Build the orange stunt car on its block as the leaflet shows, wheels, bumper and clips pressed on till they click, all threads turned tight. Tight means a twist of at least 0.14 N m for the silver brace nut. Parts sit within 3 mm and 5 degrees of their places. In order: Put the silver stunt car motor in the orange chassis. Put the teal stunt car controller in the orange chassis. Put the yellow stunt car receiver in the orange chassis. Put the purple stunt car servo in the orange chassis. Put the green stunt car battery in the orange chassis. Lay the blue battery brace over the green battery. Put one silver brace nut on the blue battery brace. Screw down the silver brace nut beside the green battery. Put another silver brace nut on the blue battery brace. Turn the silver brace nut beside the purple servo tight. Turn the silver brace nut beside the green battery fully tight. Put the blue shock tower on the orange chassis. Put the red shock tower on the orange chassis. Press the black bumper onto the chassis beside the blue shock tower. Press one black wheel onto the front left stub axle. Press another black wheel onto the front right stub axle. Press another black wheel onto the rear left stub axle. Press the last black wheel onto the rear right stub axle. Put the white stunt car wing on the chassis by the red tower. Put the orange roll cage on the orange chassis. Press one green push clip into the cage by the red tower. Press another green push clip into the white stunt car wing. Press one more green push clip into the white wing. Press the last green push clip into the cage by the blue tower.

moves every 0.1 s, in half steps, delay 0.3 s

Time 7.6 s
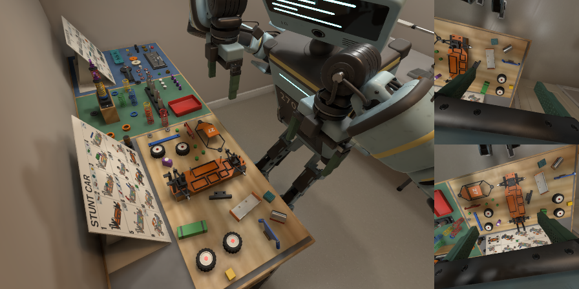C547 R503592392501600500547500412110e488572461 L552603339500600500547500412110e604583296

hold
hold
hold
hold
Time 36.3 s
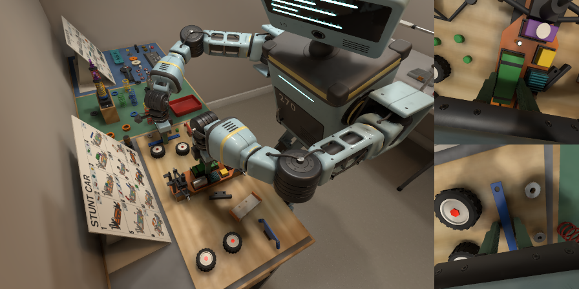C547 R445686428501600500452500588021e475603494 L491676384501600501547500412043e546608330

R500484500 L500476500
R505464497497502499500e501476506 L500456496503494501500
R525442479 L494456478517472506500
R548432454500500500500 L489470456534446511487
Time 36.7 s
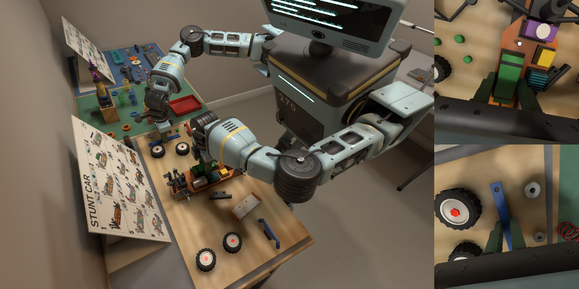C547 R445686428500600500452500588015e475603494 L491675384501600501547500412043e546608330

R569444431 L487482441544432509500e568524417
R580462422 L485488437550428506500e574532423
R583470420 L481494439554428501500e575542434
R585470419 L481500439557432495500e573548447
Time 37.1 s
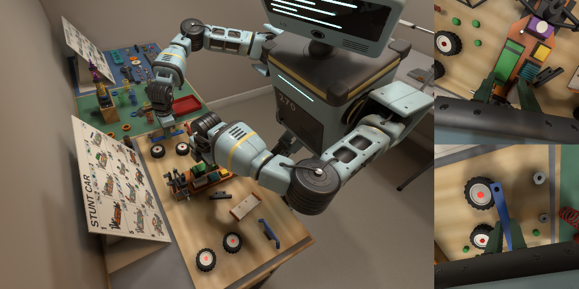C547 R453673422500600499453501588015e475596493 L489666378493598517569517430035e552607321

R585472419 L485508437559436487500
R585470419 L485512437562442480500
R583472420 L484518436566446478500
R581474424e521480419 L482516437565448477500
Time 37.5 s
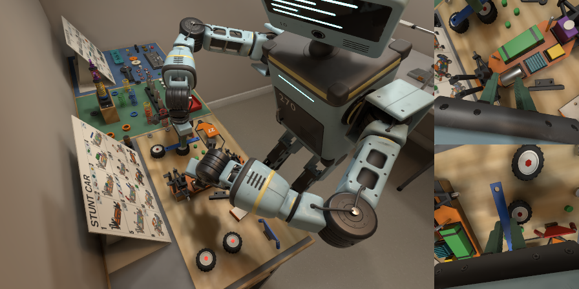C547 R472666404501600500453500588015e475591480 L486666364477585547594533487030e568615307

R563488441 L486512448553458479500
R540502461 L490508462538470485500
R518506483 L493506483519484494500
L498502497
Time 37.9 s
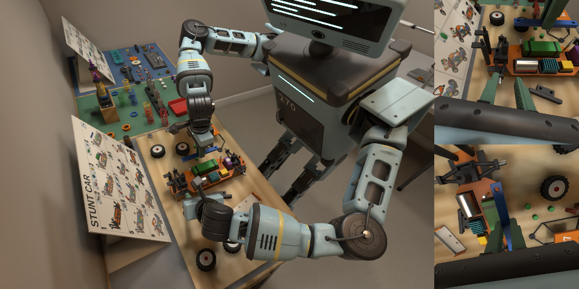C547 R490661387500600500453500588015e478587463 L483670349465561571592509538030e578628303

hold
L500500500
R500502500
R500506500499500503500
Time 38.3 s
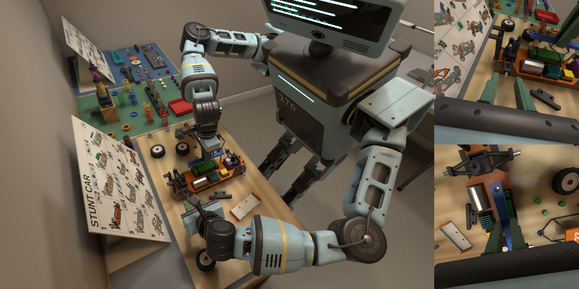C547 R493661384501600500453500588015e480587458 L482670346460553575588499547030e581632303

R500510500
R500516500
R502522499
R502524499
R500522500
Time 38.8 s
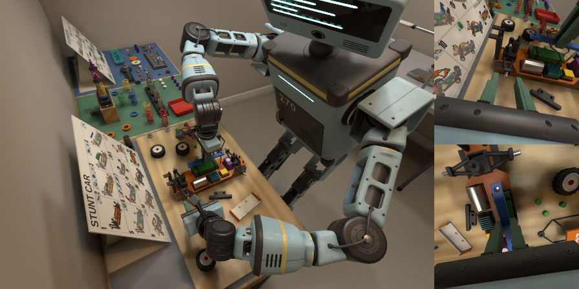C547 R493662384500600500453500588015e480587457 L482671346460553575588500547030e581632303

R500522500
R500520500
R500512500
hold
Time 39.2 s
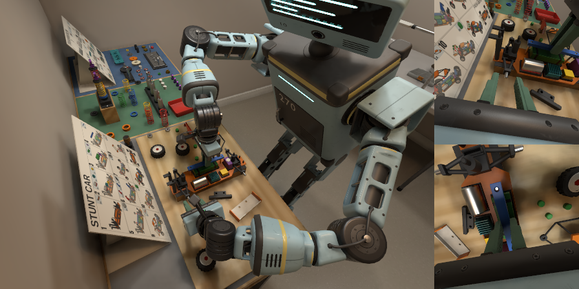C547 R493667384500600500453500588015e480590457 L482671346460553575588500547030e580632303

hold
R500502500500500500510
R500502500500500500506
hold
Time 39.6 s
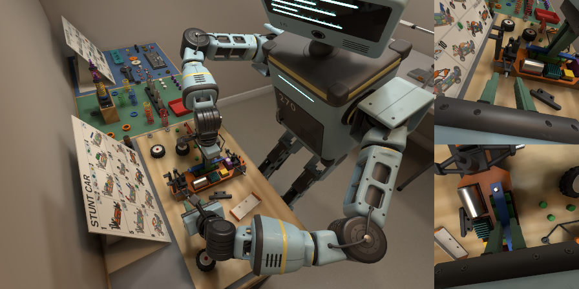C547 R493670384500600500453500588015e480592456 L482670346460553575588500547030e580632303

hold
R498492501
R498474501
R480468514500482500500
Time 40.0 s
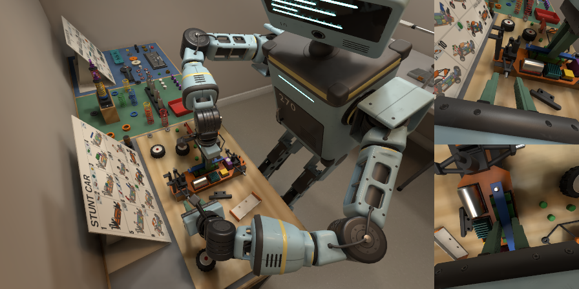C547 R493670384500600500453500588021e480592456 L482671346460553575588500547030e580632303

R449484540500452500500
R424502560500430500517
R412512569500420500500 L498500501
R411514570500416500500e486514572
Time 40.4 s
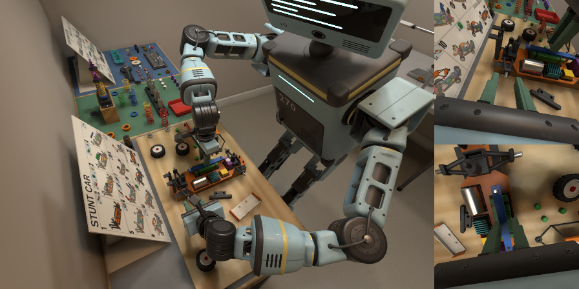C547 R492666385500600500448500585021e479590458 L482671346460553575588500547030e580632303

R412516569501416502500e491512561
R413516566501418502500
R414518568502418499500
R414518568502420499500
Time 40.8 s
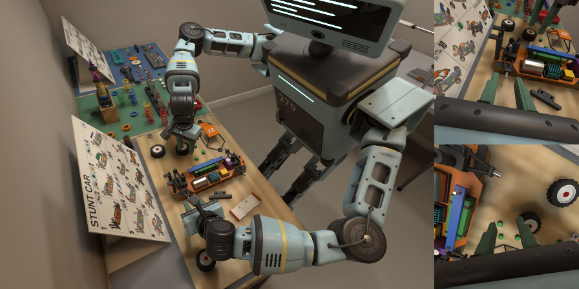C547 R471668401500600499407501536038e475593474 L482671346460553575588500547030e580632303

R415516565500420500500
R418516563500420500500
R418516563501422502500
R419516565501422502500
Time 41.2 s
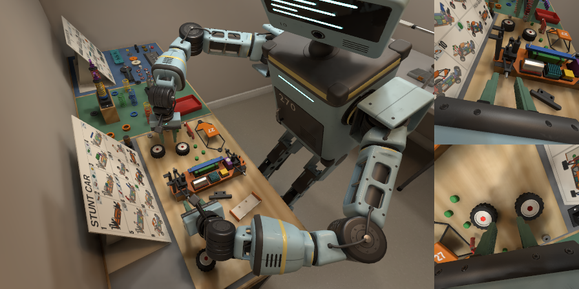C547 R452672415501600500403500476038e474597486 L482670346460553575588500547030e580632303

R430514554500432500500
R448512541500450500500
R471506521500470500500
R489502509
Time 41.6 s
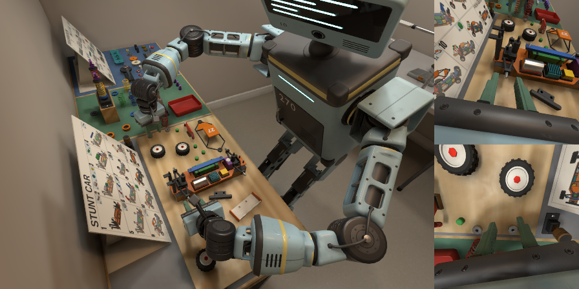C547 R434675429500600500432500426038e474602492 L482670346460553575588500547030e580632303

hold
R500500500501500502500
hold
hold
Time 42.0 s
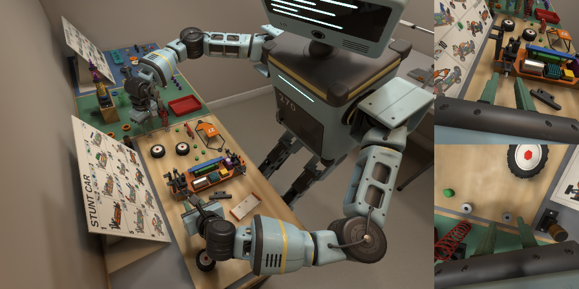C547 R428676433501600499447500415038e474604493 L482670346460553575588500547030e580632303

R499508498e500496496
R498522497
R500530496
R500534500
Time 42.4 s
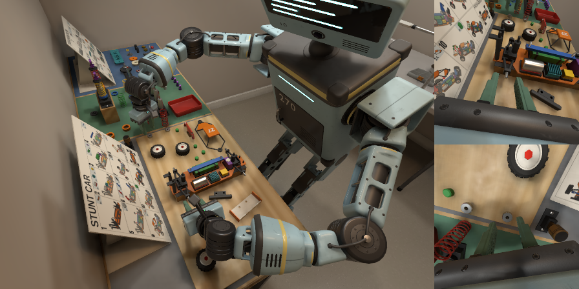C547 R428676433500600500447500415038e474604493 L482670346460553575588500547030e580632303

R500526500
R500518500500500500462
R500508500
hold
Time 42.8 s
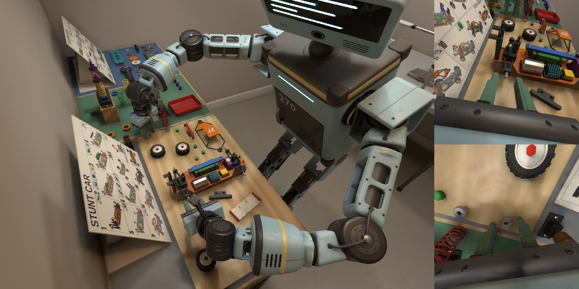C547 R428683433500600500447500415038e474606491 L482670346460553575588500547030e580632303

hold
hold
R500488500
R502472499500498500500
R524460473500476500500
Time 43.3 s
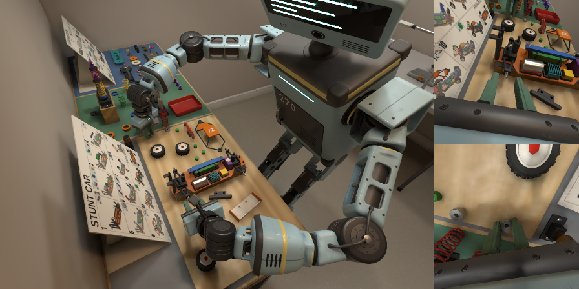C547 R428685433500600500447500415021e474607491 L482670346460553575588500547030e580632303

R555460439500442500500
R575460413500420500500
R582462405500414500500
R583464404500412500500e499478443
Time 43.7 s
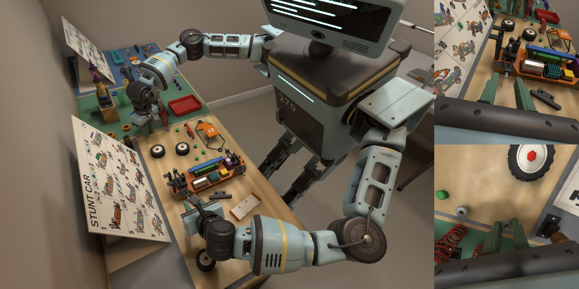C547 R430679431500600500454500411021e474605491 L482670346460553575588500547030e580632303

R586466405501410497500e504476438
R586466405501410497500
R585466403500412500500
R585466403500412500500
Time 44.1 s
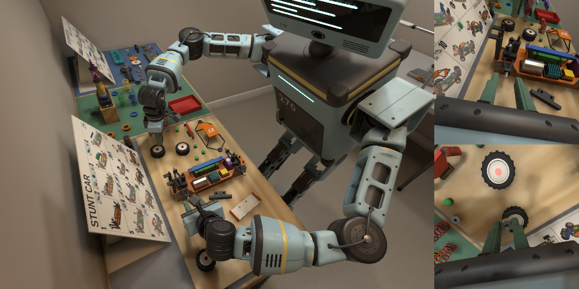C547 R448671411500600500516500401021e474600482 L482670346460553575588500547030e580632303

R584466406500412500500
R572470420500424500500
R553478440499442498500
R528488465499466498500
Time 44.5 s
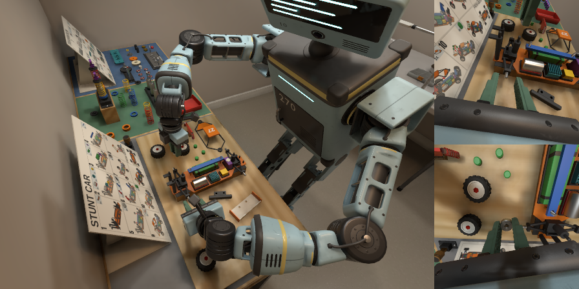C547 R467663390500600500575500434021e476597466 L482671346460553575588500547030e580632303

R511496487
hold
hold
R497512499
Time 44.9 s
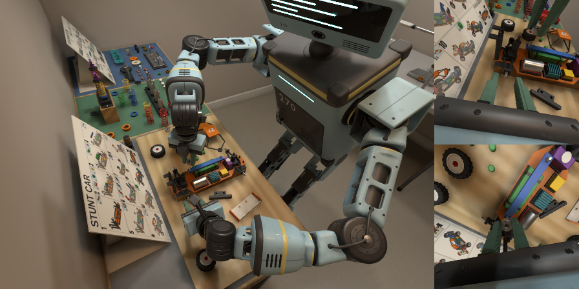C547 R479658376501600500596499473021e480596453 L482671346460553575588500547030e580632303

R497524499501500502500
R498524501
R500516500
R500512500
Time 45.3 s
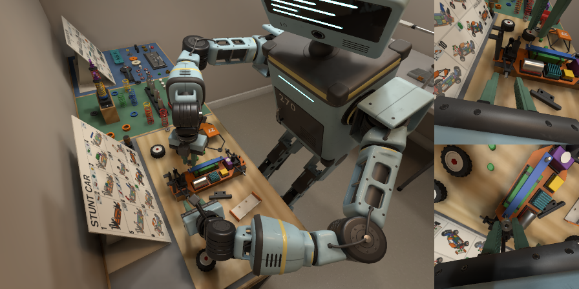C547 R479659376501600500596499474021e480596453 L482670346460553575588500547030e580632303

R500512500
R500516500e501500497
R498518501
R500510500
